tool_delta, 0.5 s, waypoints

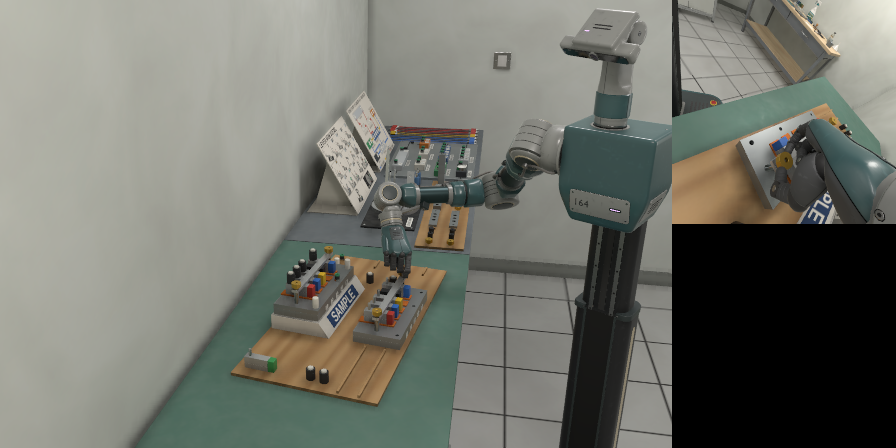R 170 875 1766, 0 100 -1, 19 -1 -98, 10, tips 18 29 106, 18 64 108, 6 45 62, -10 43 56, -22 42 51. Base. Camera 959, 0 38 93, 100 1 0

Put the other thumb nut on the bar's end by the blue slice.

R502499499500500616490t501502499i501495498m500500502r500500501l501499501 B500500500
